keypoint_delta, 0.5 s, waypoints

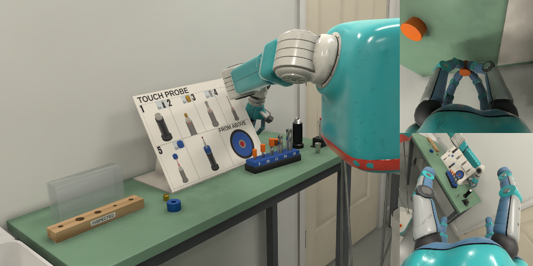R 723 184 1375, -98 17 10, 13 14 98, 126, tips 0 -73 123, 72 0 123, 0 72 123, -72 0 123. L 163 443 1625, -14 94 30, -30 25 -92, 15, tips 0 11 122, 13 0 123, 0 -18 123, -14 0 122. Base. Camera 493, -1 26 97, 100 6 0

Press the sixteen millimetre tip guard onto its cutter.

R500500500 L547434432512501497504511470t500480487i470499478m500533478r527499481 B500500500
